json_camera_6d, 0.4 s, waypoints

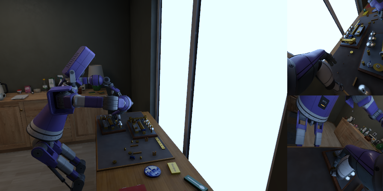R -229 236 1509, -2 96 26, -87 -15 47, 3, tips 15 34 124, 16 57 125, 7 45 62, -10 43 56. L -296 34 1918, 0 96 27, -97 -7 25, 70, tips 15 -4 124, 24 -89 125, 7 -89 125, -10 -40 66. Base. Camera 748, 0 -96 -27
{"right": {"position": [-0.229, 0.236, 1.509], "rotation": [-0.495, 0.221, -0.840, -0.869, -0.145, 0.474], "gripper": 0.003, "thumb": [0.015, 0.034, 0.124], "index": [0.016, 0.057, 0.125], "middle": [0.007, 0.045, 0.062], "ring": [-0.010, 0.043, 0.056]}, "left": {"position": [-0.296, 0.034, 1.918], "rotation": [-0.256, 0.259, -0.931, -0.967, -0.072, 0.246], "gripper": 0.070, "thumb": [0.015, -0.004, 0.124], "index": [0.024, -0.089, 0.125], "middle": [0.007, -0.089, 0.125], "ring": [-0.010, -0.040, 0.066]}, "base": [0.000, 0.000, 0.000]}

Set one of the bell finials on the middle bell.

{"right": {"position": [-0.239, 0.191, 1.619], "rotation": [-0.846, 0.142, -0.514, -0.533, -0.247, 0.810], "gripper": 0.000, "thumb": [0.016, 0.044, 0.121], "index": [0.017, 0.047, 0.122], "middle": [0.007, 0.045, 0.062], "ring": [-0.010, 0.042, 0.056]}, "left": {"position": [-0.296, 0.035, 1.918], "rotation": [-0.256, 0.258, -0.932, -0.967, -0.072, 0.246], "gripper": 0.070, "thumb": [0.015, -0.004, 0.124], "index": [0.024, -0.089, 0.125], "middle": [0.007, -0.089, 0.125], "ring": [-0.010, -0.040, 0.065]}, "base": [0.000, 0.000, 0.000]}
